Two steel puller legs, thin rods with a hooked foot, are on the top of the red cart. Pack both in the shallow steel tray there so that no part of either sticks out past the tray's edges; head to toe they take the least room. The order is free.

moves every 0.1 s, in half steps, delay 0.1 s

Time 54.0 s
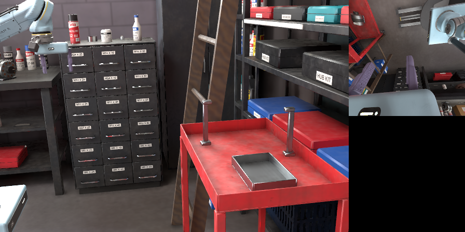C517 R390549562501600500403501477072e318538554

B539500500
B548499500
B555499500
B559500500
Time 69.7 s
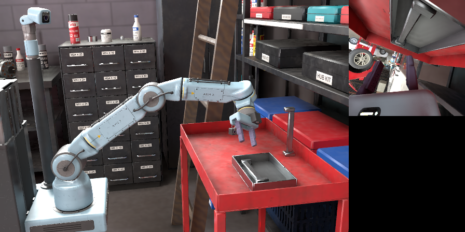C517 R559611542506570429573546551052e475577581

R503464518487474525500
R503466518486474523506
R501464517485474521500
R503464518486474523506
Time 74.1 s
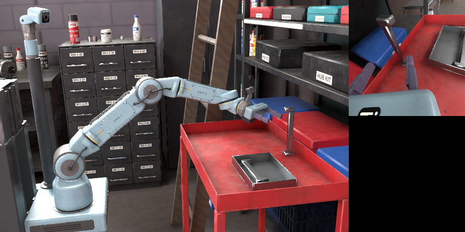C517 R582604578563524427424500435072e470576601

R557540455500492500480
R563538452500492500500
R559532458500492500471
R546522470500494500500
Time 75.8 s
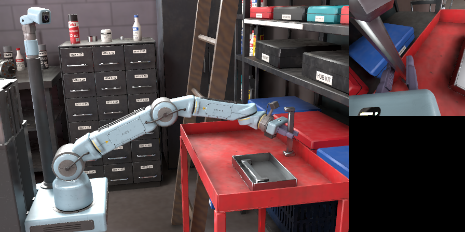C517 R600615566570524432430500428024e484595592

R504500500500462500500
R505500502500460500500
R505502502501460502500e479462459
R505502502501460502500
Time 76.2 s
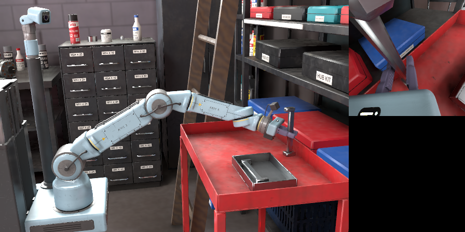C517 R602614567584523452450500413024e479585587

R505502502501460502500
R504504505499460503500
R503504503499460503500
R503504503499462503513
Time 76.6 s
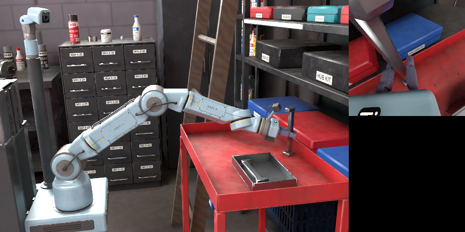C517 R603614568595524478477500403024e477580576

R502504495500476500500
R501502491500490500500
hold
R498500496500502500500
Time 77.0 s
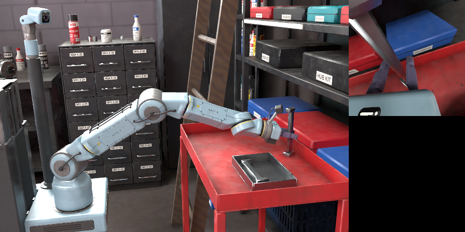C517 R604615567597524495495500400037e476581563

R496502495500516500500
R491500495500530500500
R489496500498538501500
R488496496500542500500
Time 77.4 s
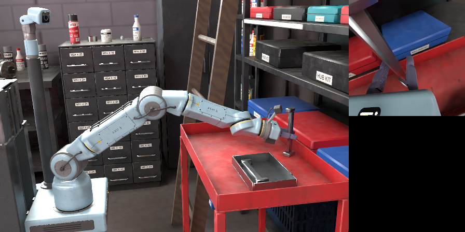C517 R603615567596524485485500401037e476579571

R489496500499540498500e505510569
R488498498499540498500e508518546
R487500501500540500500
R489500505498540501500
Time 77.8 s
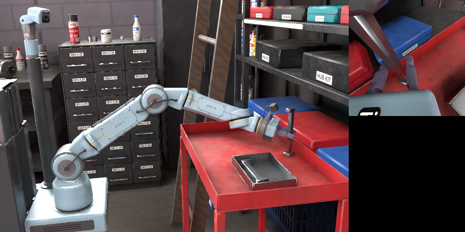C517 R601614566588524458457501410037e477581586

R491500504498540501500
R492500508500538500487
R497500508500524500500
R504502509
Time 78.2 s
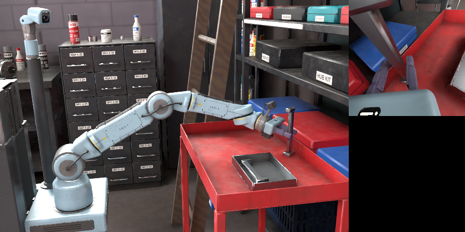C517 R598614567572524435433500426036e481590594

R504500505500502500500
hold
hold
R500500500500500500476
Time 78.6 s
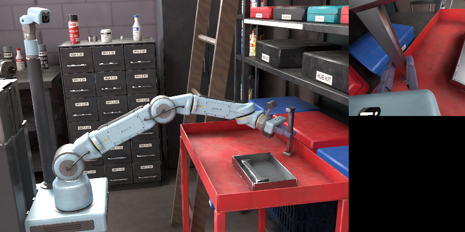C517 R599615568569524432430500429024e483593595

hold
hold
hold
hold
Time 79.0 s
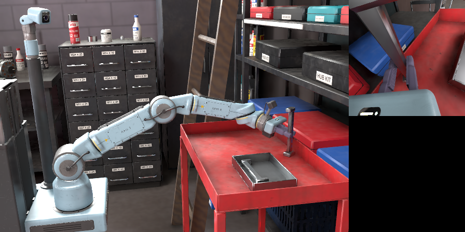C517 R599615568569524432430500429020e483593595

hold
R492492508507502501500
R482484514517504504500
R470472517526506506500
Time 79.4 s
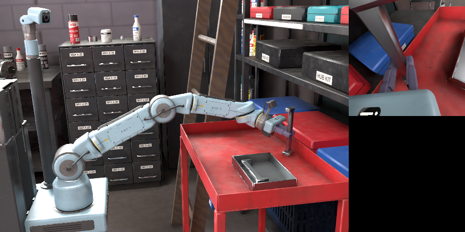C517 R598614569568528432429502429020e483593595

R460462514534508510500
R454460504537508511500
R451464492537508511500
R454472473539510510500
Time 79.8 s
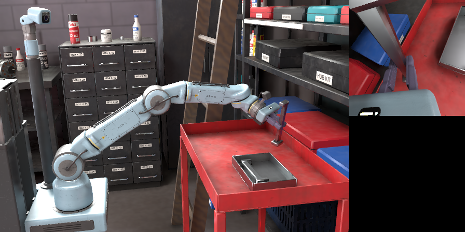C517 R589607571562549438425514435020e478583592

R459478465538508508500
R463486453536508509500
R466490449536508509500
R471496447539506510500
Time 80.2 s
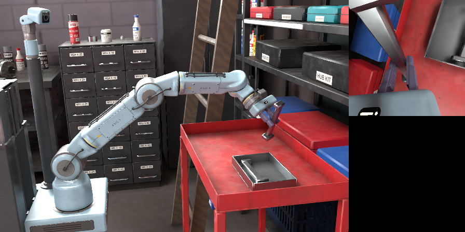C517 R581603563555568451420525445020e472574582

R473500444539506510500
R474504444536506509500
R479510444536506509500
R482512447537506511500
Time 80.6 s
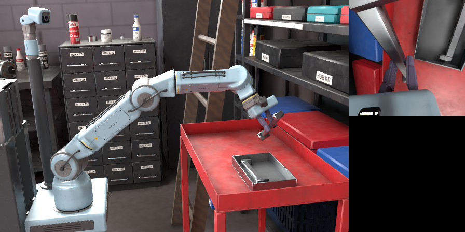C517 R575604552548583471416533457020e470572569

R482518447537504511500
R482522447537504511500
R484526450537504511500
R488536455537504511500
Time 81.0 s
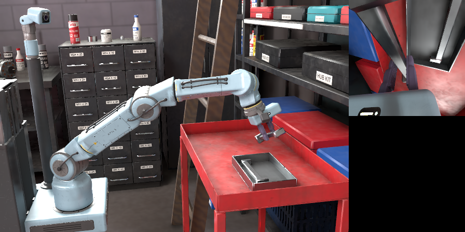C517 R571608540540591494412536470020e471577557

R488540460537504511500
R490544472537504511500
R493544483537504511500
R497536493530502509500
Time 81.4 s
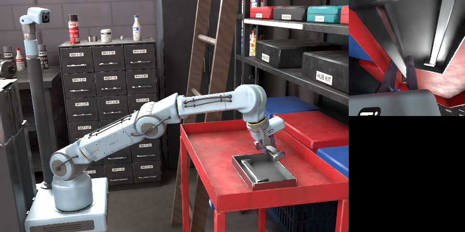C517 R569617533533592519408536482020e476589546

R499524498518502506500
R499512503508502503500
R498502501
hold
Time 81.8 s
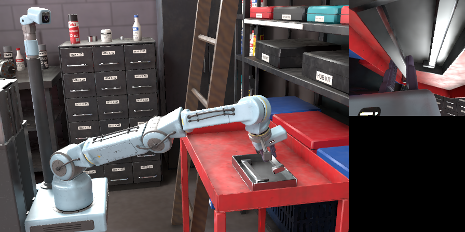C517 R569621532530591530407534488020e481601544

hold
R499514503501500502500e487478490
R500530504e482464482
R500534504499500503500e482474484
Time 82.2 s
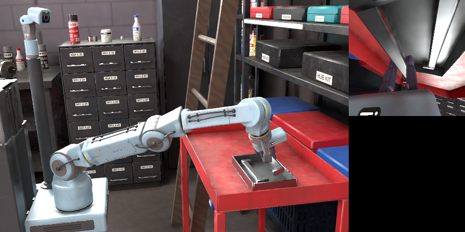C517 R569624533528591530406533488020e480600544

R503530501
R502526499
R499522498
R499512498
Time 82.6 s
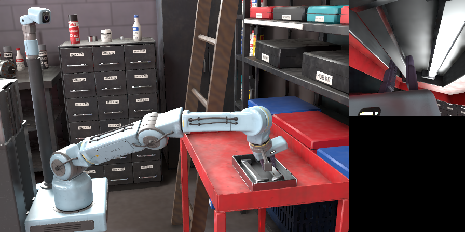C517 R569631533527592530406532488020e478597541

R500508500502500499510
R498504501500500500507
R498500501500500500514
R497496499
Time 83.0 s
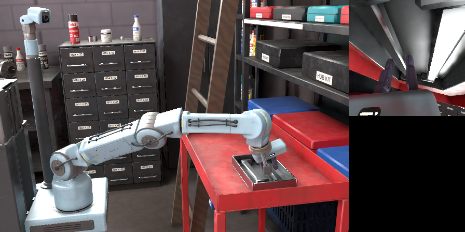C517 R569632533528591530406532488027e477596539

R495498498
hold
hold
hold
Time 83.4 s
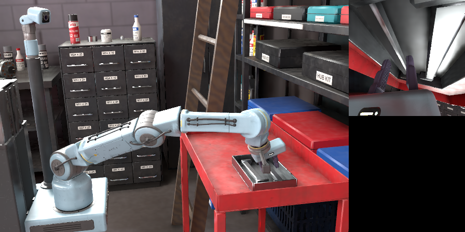C517 R568632533528591530406533488034e476594539

R497480497
R491458495499500498504
R483432496495502493500
R474414496491506489516
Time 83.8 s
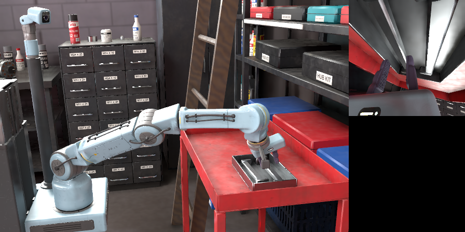C517 R567626532529591529407533488038e475593539

R468412500489510483500
R465422504487512479521
R458426509486512476500
R449424513483512475513
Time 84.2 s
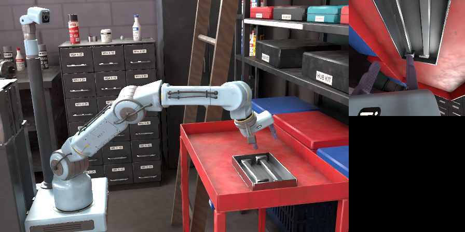C517 R560608533543589519411545492064e461573539

R439426519482514473500
R432434524482514473500
R428446525482514473500
R429460523482514473500
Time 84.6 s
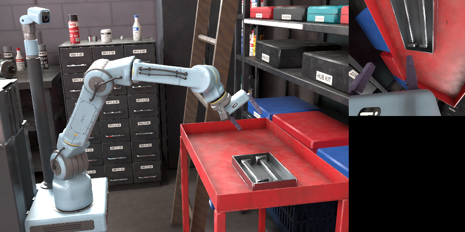C517 R546593537561579502421561493072e437552547

R442476517484512478500
R458486513489508485500
R478496505494504492500
hold
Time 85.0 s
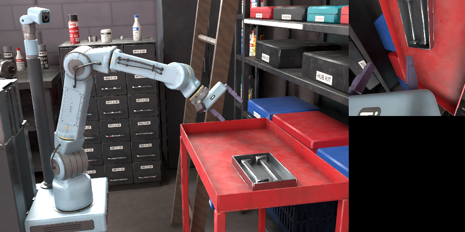C517 R535588540572569489430572493072e420541559

hold
R500500500
hold
hold
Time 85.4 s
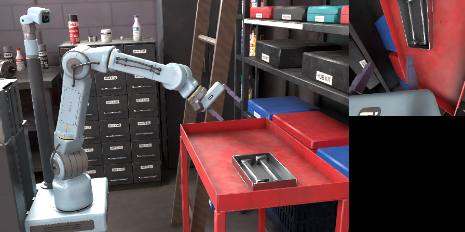C517 R534588541572568489431572492072e418541561

hold
hold
hold
hold
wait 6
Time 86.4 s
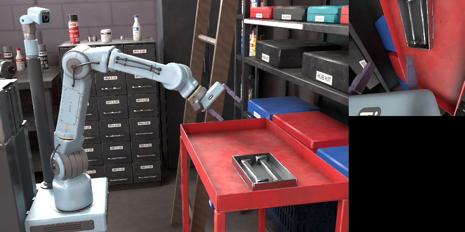C517 R534588541572568489431572492072e418541561

hold
hold
hold
hold
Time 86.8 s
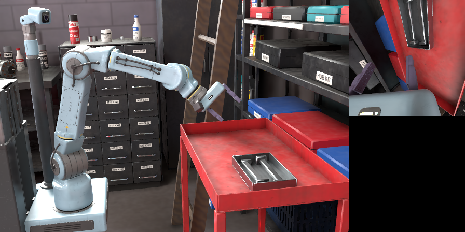C517 R534588541572568489431572492072e418541561

done
